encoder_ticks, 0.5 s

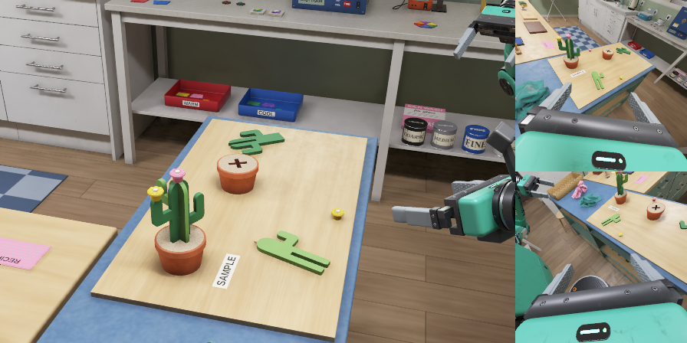R joints 53 61 1 138 -65 86 19, 357 -221 334, 34 73 -60, 85 -51 -13, 110. L joints -10 67 53 138 -78 71 4, 409 354 304, 72 -54 -45, -60 -80 1, 110. Torso joints 573. Base. Camera 420 1099 750, 27 -82 -50, -94 -33 3
2646,2745,2056,3623,1312,3030,2268,110,1935,2812,2651,3616,1162,2859,2097,110,573,0,0,2048

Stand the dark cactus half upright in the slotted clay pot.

2642,2749,2067,3628,1320,3030,2271,110,1937,2807,2660,3620,1166,2866,2099,110,573,105,11,2167
